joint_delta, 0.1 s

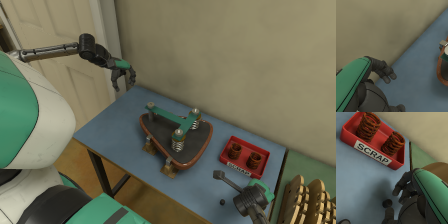R joints 114 92 -131 122 37 -47 67, 455 -386 815, 4 -2 -100, 97 -22 4, 13, tips 17 27 107, 17 67 108, 6 44 74, -10 40 66, -22 39 60. L joints 101 62 -84 112 70 -68 41, 543 194 998, 0 0 -100, -97 23 0, 50, tips 15 -14 124, 24 -79 126, 7 -79 125, -10 -40 66, -22 -39 60. Torso joints 226. Base. Camera 37 -315 1514, 63 37 -69, 53 -85 2

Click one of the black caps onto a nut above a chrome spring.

R482485490488471518533499t500500500i501500500m500500499r500500499l500500500 L500500500500500500500501t500501500i500500500m500500500r500500499l500500500 B500500500
